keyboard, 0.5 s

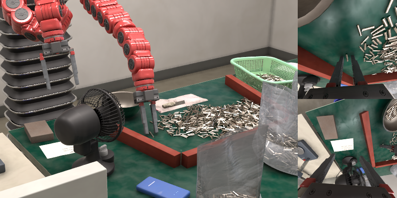R -277 562 1517, 20 92 -33, 96 -10 28, 80. L 12 735 1534, 15 88 -44, 95 -1 32, 23. Camera 752, 0 37 93, 100 -1 0

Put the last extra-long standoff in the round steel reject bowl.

L> d1 f1 x23
